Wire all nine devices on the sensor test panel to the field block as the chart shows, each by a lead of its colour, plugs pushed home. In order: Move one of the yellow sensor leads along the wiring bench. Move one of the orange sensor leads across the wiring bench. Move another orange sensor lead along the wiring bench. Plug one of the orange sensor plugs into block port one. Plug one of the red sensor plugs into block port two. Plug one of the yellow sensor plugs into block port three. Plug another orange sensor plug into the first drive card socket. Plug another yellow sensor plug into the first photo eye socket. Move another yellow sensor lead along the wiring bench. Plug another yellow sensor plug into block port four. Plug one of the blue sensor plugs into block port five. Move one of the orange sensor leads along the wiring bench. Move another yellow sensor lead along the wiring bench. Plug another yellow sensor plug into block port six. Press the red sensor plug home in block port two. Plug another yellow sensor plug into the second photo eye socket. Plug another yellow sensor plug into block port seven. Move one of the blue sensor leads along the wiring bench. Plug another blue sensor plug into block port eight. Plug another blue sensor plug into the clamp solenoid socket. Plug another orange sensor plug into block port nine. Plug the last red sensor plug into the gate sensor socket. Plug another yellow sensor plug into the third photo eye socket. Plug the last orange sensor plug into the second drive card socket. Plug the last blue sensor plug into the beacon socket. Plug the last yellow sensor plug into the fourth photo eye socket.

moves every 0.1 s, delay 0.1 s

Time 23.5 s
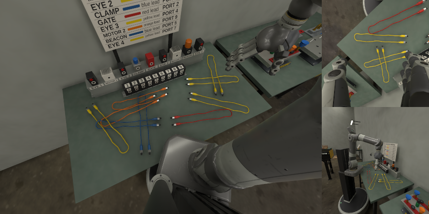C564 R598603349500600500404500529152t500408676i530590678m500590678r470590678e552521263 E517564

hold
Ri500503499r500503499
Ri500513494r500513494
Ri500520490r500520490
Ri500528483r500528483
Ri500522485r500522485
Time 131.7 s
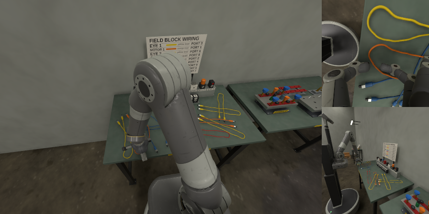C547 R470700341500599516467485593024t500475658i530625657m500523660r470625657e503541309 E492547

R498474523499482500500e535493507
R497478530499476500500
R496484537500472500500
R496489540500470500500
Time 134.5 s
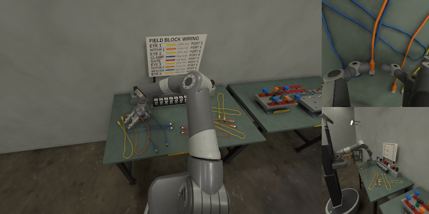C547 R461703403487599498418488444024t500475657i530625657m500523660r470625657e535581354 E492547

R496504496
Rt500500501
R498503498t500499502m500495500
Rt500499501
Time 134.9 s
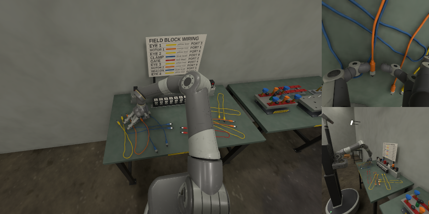C547 R460703402487599498418489444023t500475657i530625657m500522660r470625657e535581354 E492547

Rm500495500
Rm500495500
Rm500495499
Rm500495500
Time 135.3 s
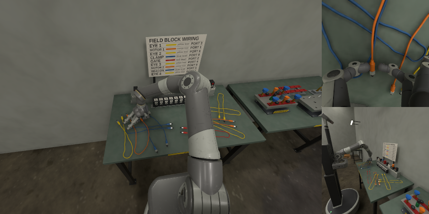C547 R460703402487599498418489445017t500475656i530625657m500515660r470625657e534581354 E492547

Rm500495500
Rm500495500
Rm500495500
Rm500495500
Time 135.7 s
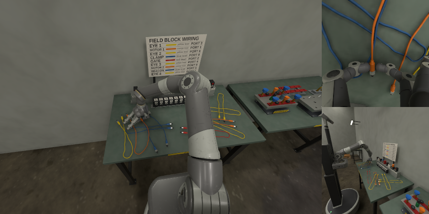C547 R460703402487599498418489444011t500475656i530625657m500509660r470625657e535581354 E492547

Rm500495500
Rm500495500
Rt500505500i500499500m500495497r500499501
Rt500506500i500498502m500495496r500497503
Ri500497502r500496503
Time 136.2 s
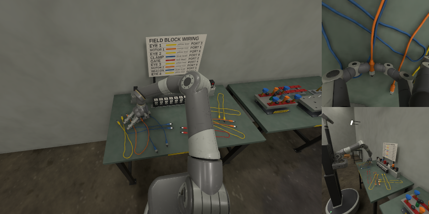C547 R460703402487599498418489444007t500475657i530623658m500506660r470625657e535580354 E492547

Ri500495505m500495497
Rt500505500m500494497r500497502
Rt500506499i500494504m500493496r500494504
Ri500497502m500492496r500494505
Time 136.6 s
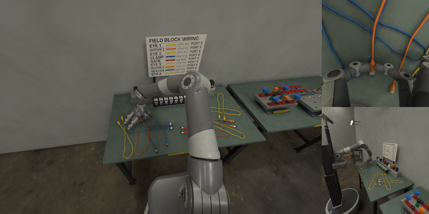C547 R460703402487599498418489444006t500477657i530619662m500506660r470620661e535580354 E492547

Rt500507498i500497502m500491495
Ri500496503m500490494r500496503
R499501498t500508498m500489494r500496503
R499497498i500496503r500496503
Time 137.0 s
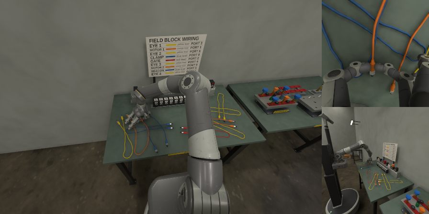C547 R460703402487599498418489444006t500477657i530614666m500506660r470614666e535580354 E492547

R499490499t500509497i500497502m500487493r500497502e505498499
R499482500t500509496i500497502m500486491r500497502
R500482500
R500487500t500510495i500497502m500484490r500497502
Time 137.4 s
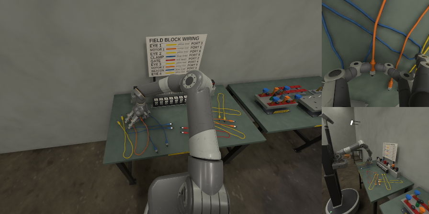C547 R460699402487599498418488444006t500478658i530611668m500507661r470610668e536579353 E492547

R500494500
R501498500t500511495i500496502m500483489r500497502
hold
Rt500512494i500497502m500481487r500497501
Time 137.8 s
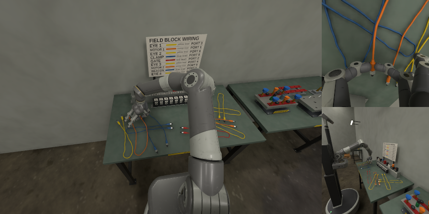C547 R460695402487599498418488445006t500478658i530606670m500507661r470607670e537577352 E492547

hold
Rt500513493i500497502m500480486r500497502
hold
Ri500497501m500478485r500497502
Rt500514493i500497501
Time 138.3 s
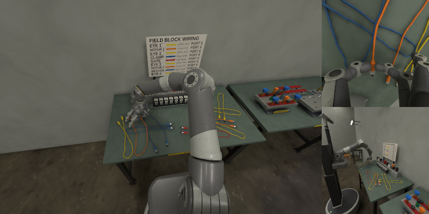C547 R460695402487599498418488445005t500478658i530603672m500507661r470603672e537577352 E492547

R500499500t500514492i500497501m500477484r500498501
R503494501499501501500t500515492i500497501m500477483r500497501
R508488504498503503500i500497502m500476482r500497501
R519483508496507506500t500516491r500496502
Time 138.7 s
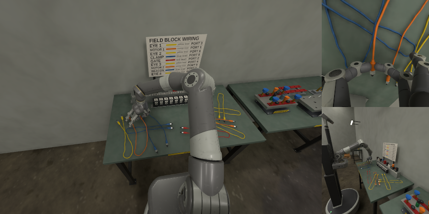C547 R461694402486599497417486446005t500478658i530599674m500507662r470600674e539576351 E492547

R531480513494512510500i500497502m500475481r500497501
R541485517493515514500
R547492520493518517500r500498501
R549499521494519519500
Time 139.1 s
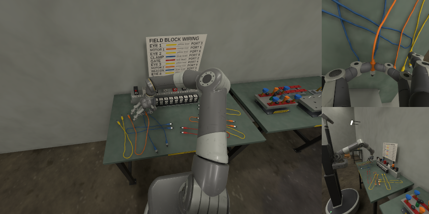C547 R475686408468595493412468464005t500478658i530596676m500507662r470596675e561578348 E492547

R546505521495517518500
R534510522496513515500e546537495
R521514522497509512500e530538500
R508517522499504508500
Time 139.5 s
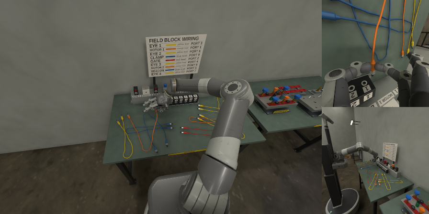C547 R492689418445583497417445488005t500478658i530596676m500507662r470595676e581592345 E492547

R501517520500501505500
R497513515500500503500
R498508509500500502500
R500504504
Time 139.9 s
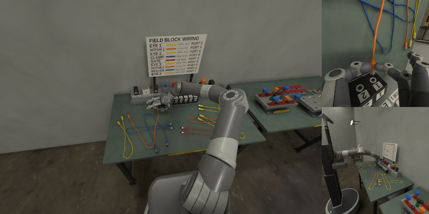C547 R493695425439579497422439490005t500478658i530596676m500507662r470595676e580602349 E492547

hold
hold
hold
hold
